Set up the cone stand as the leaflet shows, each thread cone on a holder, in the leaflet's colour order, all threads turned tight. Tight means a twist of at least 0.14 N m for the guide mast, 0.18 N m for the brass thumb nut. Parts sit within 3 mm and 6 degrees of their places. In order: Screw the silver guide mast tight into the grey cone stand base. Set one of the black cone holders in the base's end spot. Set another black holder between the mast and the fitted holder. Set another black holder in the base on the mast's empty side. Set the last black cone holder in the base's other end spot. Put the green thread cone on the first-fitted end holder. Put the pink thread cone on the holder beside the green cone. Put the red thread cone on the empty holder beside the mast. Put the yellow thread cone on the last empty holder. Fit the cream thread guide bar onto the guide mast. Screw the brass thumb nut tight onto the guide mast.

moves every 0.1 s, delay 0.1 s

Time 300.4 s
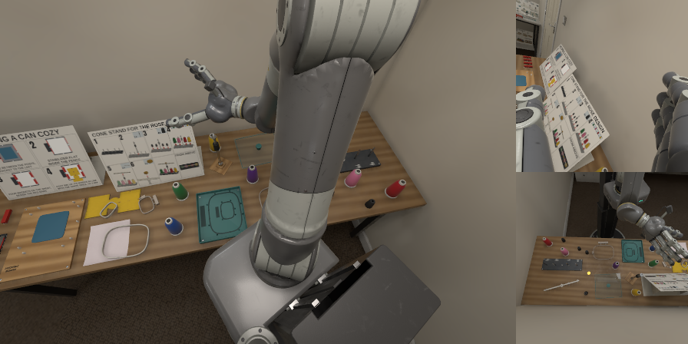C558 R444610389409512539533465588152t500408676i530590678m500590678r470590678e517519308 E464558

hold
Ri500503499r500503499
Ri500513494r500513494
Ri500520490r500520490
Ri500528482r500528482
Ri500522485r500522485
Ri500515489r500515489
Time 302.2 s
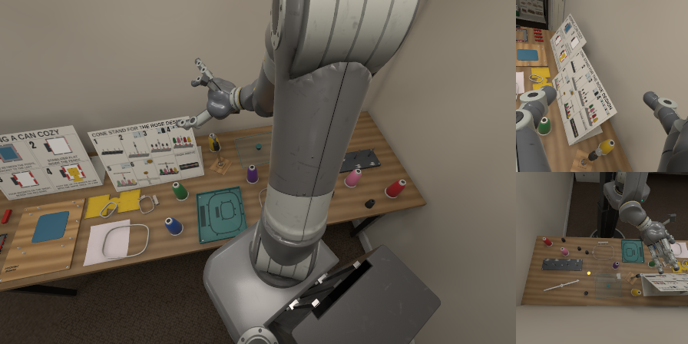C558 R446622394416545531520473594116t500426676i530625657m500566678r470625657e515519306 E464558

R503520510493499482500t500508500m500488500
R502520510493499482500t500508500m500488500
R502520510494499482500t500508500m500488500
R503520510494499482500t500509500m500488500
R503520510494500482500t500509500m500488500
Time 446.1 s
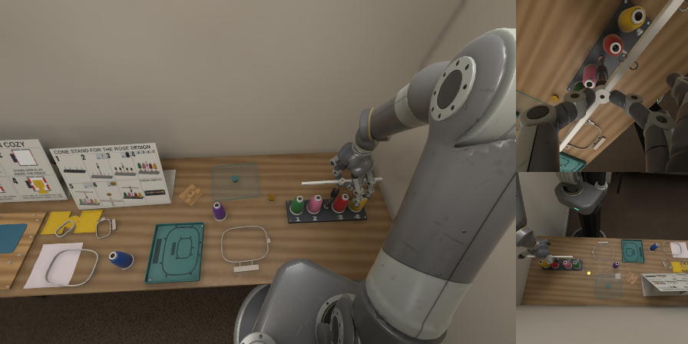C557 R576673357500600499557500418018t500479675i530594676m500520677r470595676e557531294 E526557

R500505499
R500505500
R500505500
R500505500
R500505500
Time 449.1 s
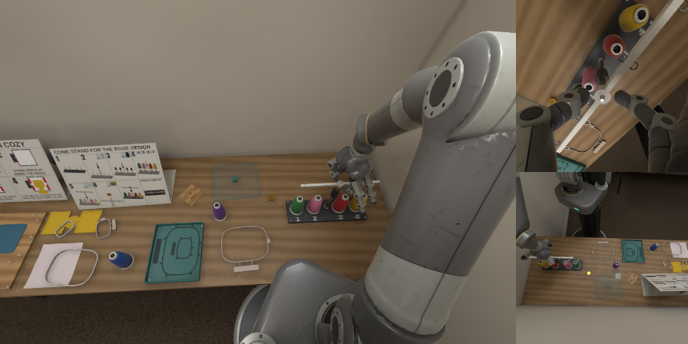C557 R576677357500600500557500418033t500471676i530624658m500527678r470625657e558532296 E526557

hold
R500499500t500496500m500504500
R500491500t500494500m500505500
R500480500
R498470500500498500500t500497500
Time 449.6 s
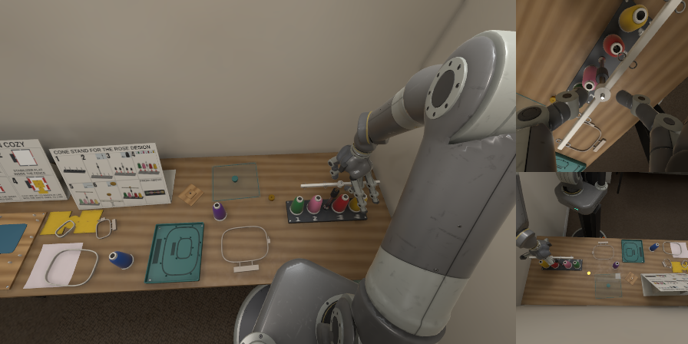C557 R576671357500600500557500418043t500466676i530625657m500532678r470625657e557530293 E526557

R495465502500495500500
R492472504500490500500
R488484506499486500500
R485495508499484500500
R483502508500483500500
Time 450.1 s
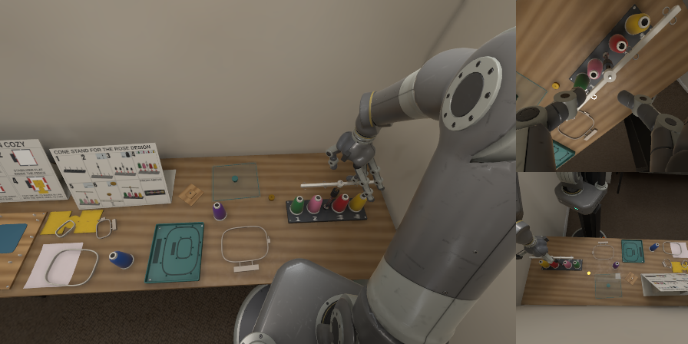C557 R571661359500600500573500432044t500466676i530625657m500532678r470625657e554526287 E526557

R483505507500482500500
R483505507500482500500
R482505507500482501500
R482505506500482501500
R483505506500482500500
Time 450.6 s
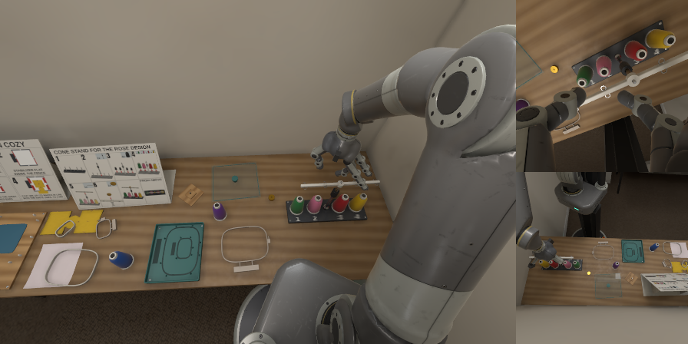C557 R561664363500600499592500461044t500466676i530625657m500532678r470625657e553528290 E526557

R482505506500483500500
R481505506500483500500
R482505505501482500500
R482504505501482501500
R482504504500482500500
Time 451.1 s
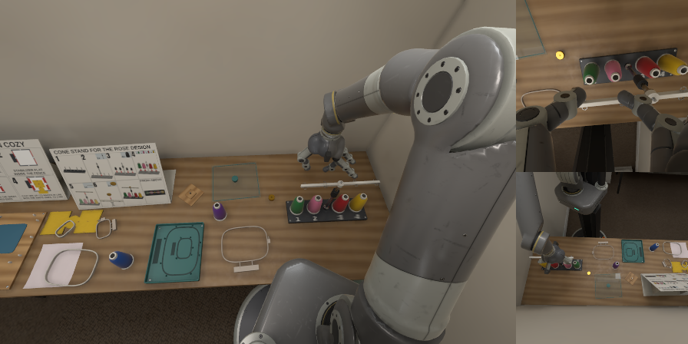C557 R550667367500600500600500499044t500466676i530625657m500532678r470625657e552530294 E526557

R481505504500482500500
R481505504500482500500
R481505503500482500500
R481505503500483501500
R480505503500483501500
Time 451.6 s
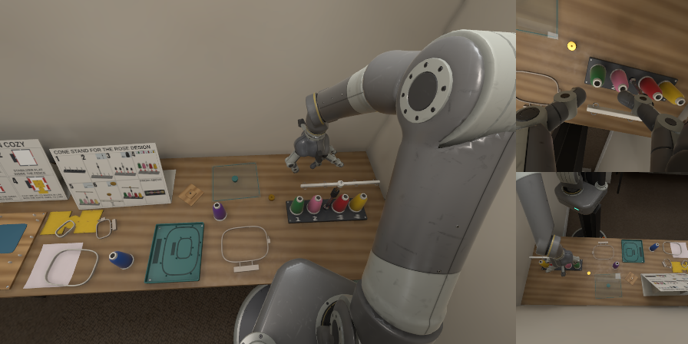C557 R539670369500600499594500534044t500466676i530625657m500532678r470625657e551532298 E526557

R481505503500482500500
R481504502501482500500
R481504501501482500500e501504506
R480506501500482500500
R481509502500483501500
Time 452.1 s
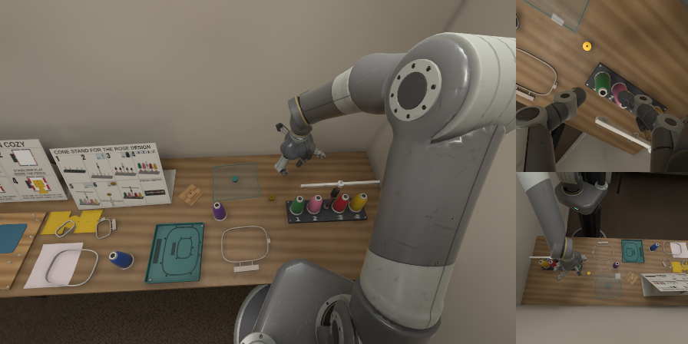C557 R528673370500600500576500565044t500466676i530625657m500532678r470625657e550535301 E526557

R480514501500483501500
R480520500500482500500
R481531500500483500500
R482542500500485500500
R487548500501488500500
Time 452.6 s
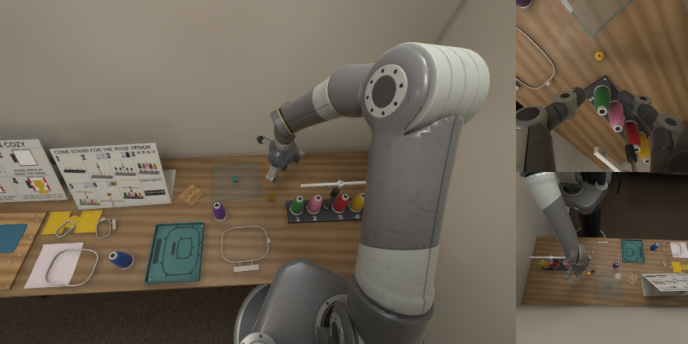C557 R517690370500600499552501585044t500466676i530625657m500532678r470625657e546544312 E526557

R491550500501492501500
R495551499501496501500
R498552500501498500500
R500550500
R500547500
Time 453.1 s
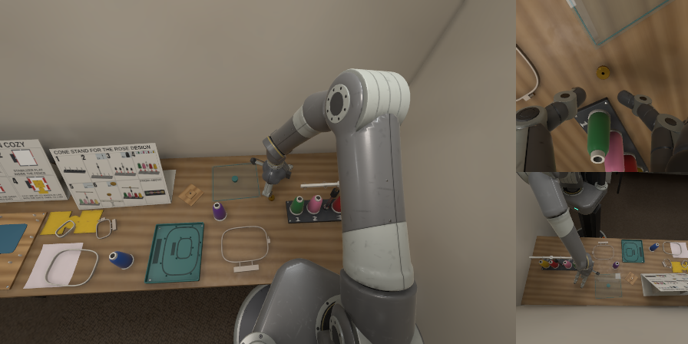C557 R515716370500600499546501589044t500466676i530625657m500532678r470625657e541562326 E526557

R501536499
R501524500
R501512500
R501504500
hold
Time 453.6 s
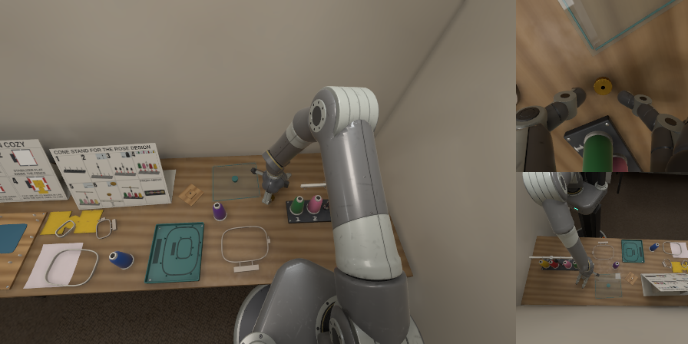C557 R515728370500600500546500589044t500466676i530625657m500532678r470625657e538571330 E526557

hold
R499507500t500502500m500498500
R499514501t500503499i500499501m500495499r500499501
R500516501t500502500i500500499m500498500r500499500
R500514500t500505499i500498502m500493499r500499501
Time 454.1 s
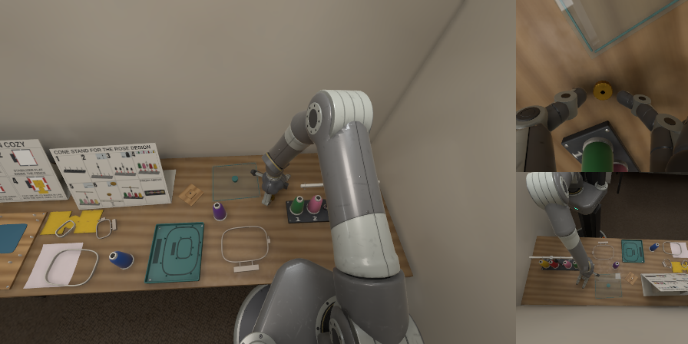C557 R515734370500600500546500589039t500468675i530624658m500529677r470623658e537575332 E526557

R500507500t500500501i500501499m500501501r500501499
R500502500r500501499
hold
Rt500499500i500502498r500501498
Rt500504500i500502498m500496500r500503497
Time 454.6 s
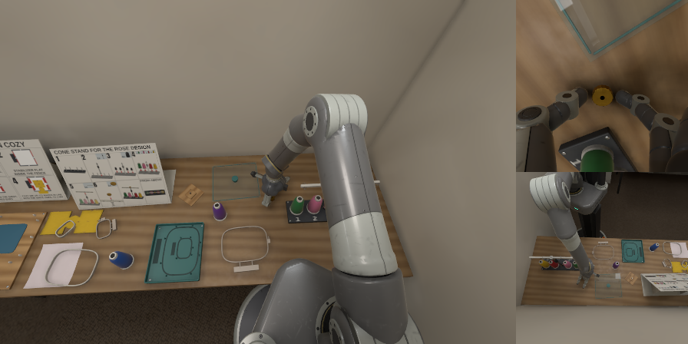C557 R515735370500600500546500589038t500468676i530623659m500530678r470621660e536577333 E526557

Rt500505500m500495500
hold
Rt500505500m500495500
Rt500505500m500495500
Rt500505500m500495500
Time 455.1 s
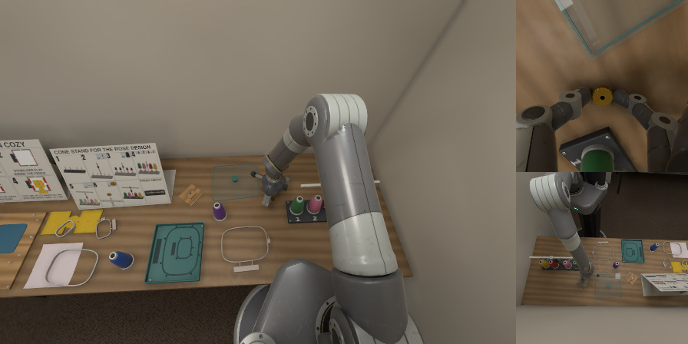C557 R515735370500600500546500589026t500474676i530622660m500523679r470621660e536577333 E526557

Rt500502500m500499500
Rt500509497i500501499m500485495r500502498
Rt500518493i500498502m500471487r500499501
Rt500526488i500494505m500461479r500495504
R500498500i500492506m500463480r500493506
R500489500t500526489i500491506m500462481r500492506e507491497
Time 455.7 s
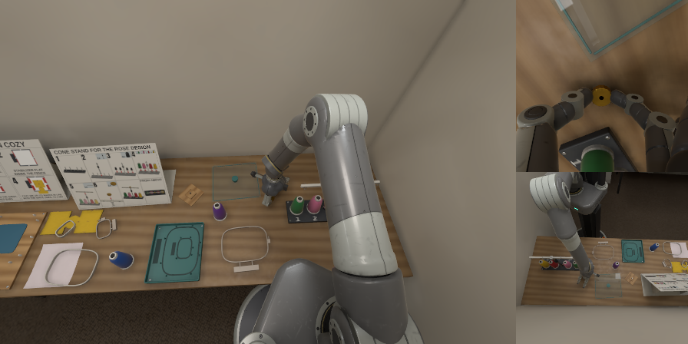C557 R515735370500600500546500589021t500476675i530616665m500521677r470617664e536576333 E526557

R500478500i500494504r500493505e510483494
R501464500i500498501r500495503e509473488
R500453500e509465482
R500447500e511463479
R500446500e511463477
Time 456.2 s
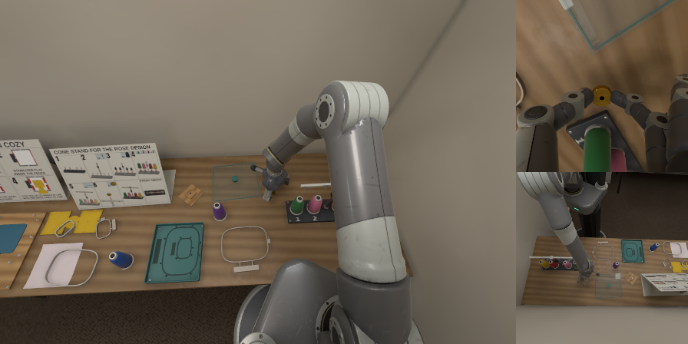C557 R515717370500600501546499589021t500477675i530604673m500521678r470604673e542560325 E526557

R500445500i500505497m500461480r500505497
R500445500499499500500
R502446499
R507446498499497500500
R513448497499494500500
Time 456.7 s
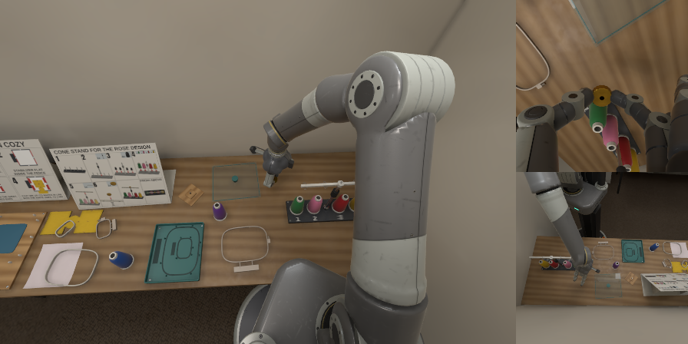C557 R516683370500600501544499590021t500477675i530608670m500521678r470608670e547542309 E526557

R519451496499492500500
R529457494498488500500
R537465492498484500500
R542477491499482500500
R543488490499481500500
